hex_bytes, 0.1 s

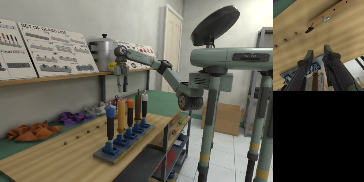R -86 202 1060, 8 99 -14, 86 0 50, 24. Base. Camera 427, 1 19 98, 100 -3 0

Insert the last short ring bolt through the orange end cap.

8B481C7FD87A7719DDCCF800800800
